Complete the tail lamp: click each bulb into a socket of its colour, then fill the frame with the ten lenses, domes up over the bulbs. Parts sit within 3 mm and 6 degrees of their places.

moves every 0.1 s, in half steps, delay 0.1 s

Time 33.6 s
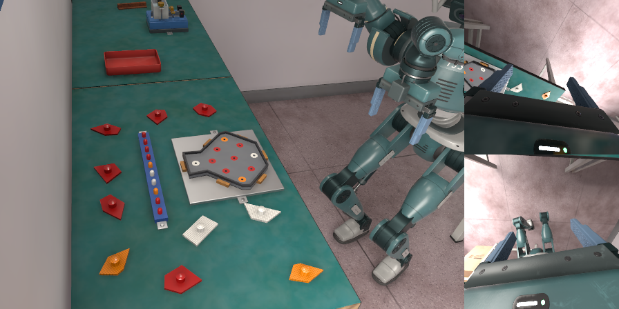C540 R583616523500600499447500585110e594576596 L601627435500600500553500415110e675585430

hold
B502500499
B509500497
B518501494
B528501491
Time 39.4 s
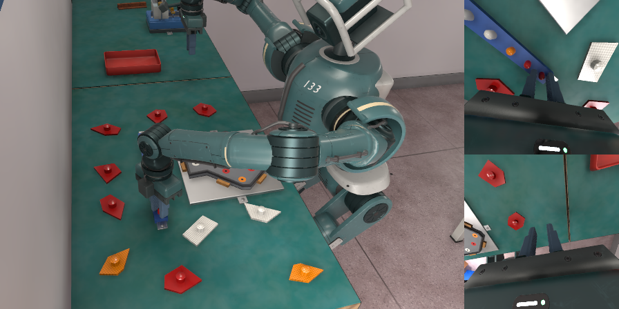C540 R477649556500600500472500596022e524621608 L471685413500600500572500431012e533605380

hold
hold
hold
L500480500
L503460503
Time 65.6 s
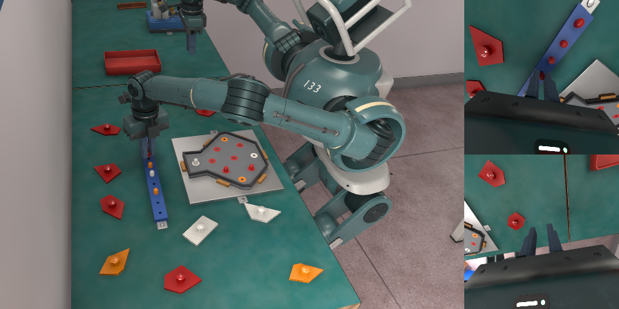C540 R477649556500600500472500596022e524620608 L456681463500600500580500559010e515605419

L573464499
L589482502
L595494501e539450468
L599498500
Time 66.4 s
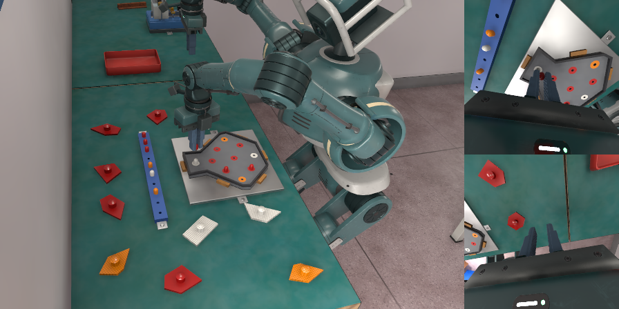C540 R477649556500600500472500596022e524621608 L494674463500600500580500559010e531584406

L537530501
L515524500
L504514500
L500506500
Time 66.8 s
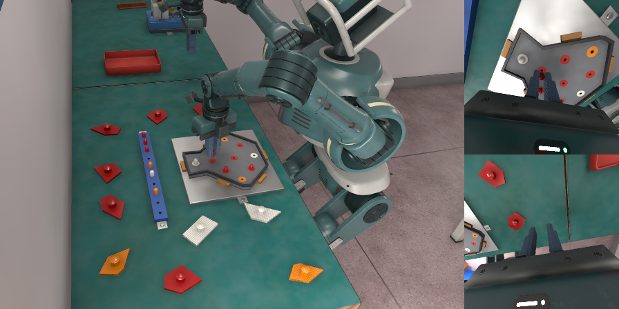C540 R477649556500600500472500596022e524621608 L501679463500600500580500560010e530584406

hold
hold
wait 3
L500504500
L500510500
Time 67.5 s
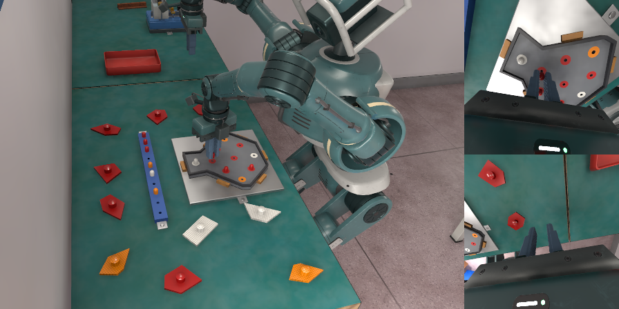C540 R477649556500600500472500596022e524621608 L501680463500600500580500559010e530585406

L500512500e497498510
L500510500e499498509
L500508500e498500505
L500512500e494504502
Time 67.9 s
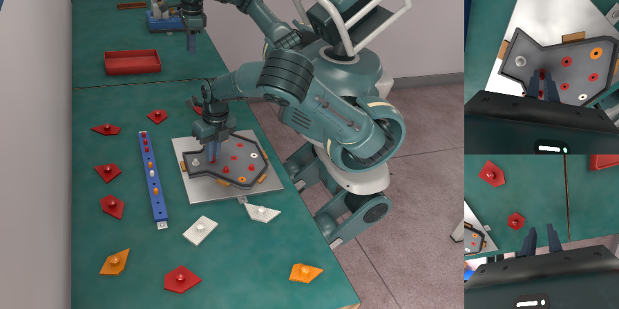C540 R477649556500600500472500596022e524621608 L501682463500600500580500559010e530585407

L500514500e494506502
L500516500
L500520500
L500526500
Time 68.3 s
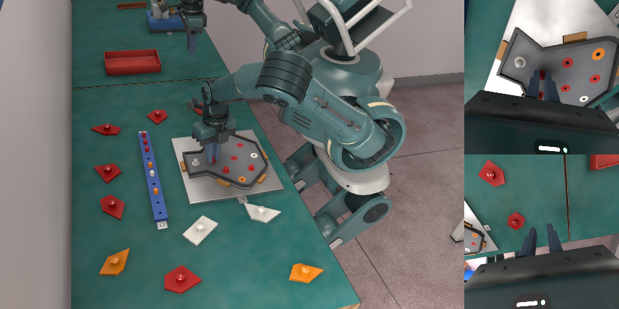C540 R477648556500600500472500596022e524621608 L501683463500600500580500560010e529585408

hold
L500526500
L500524500
hold
L500522500
L500514500
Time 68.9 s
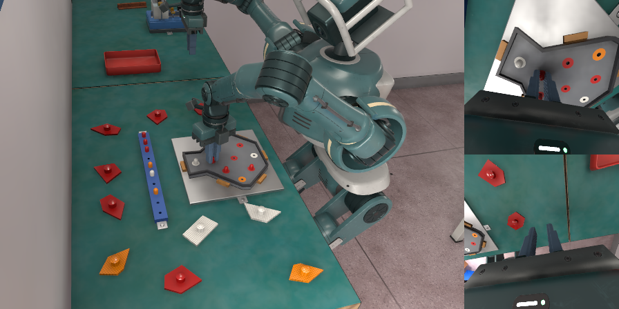C540 R477648556500600500472500596022e524621608 L501684463500600500580500560010e529586408

L500506500
L500502500
L500498500
L500496500
hold
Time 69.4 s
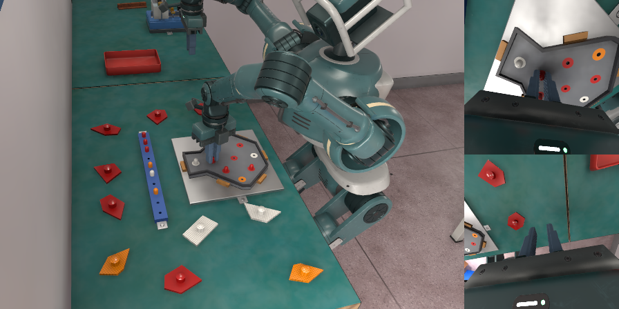C540 R477648556500600500472500596022e524621608 L501684463500600500580500559010e529586407

hold
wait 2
L500500500500500500510
L500500500500500500507
hold
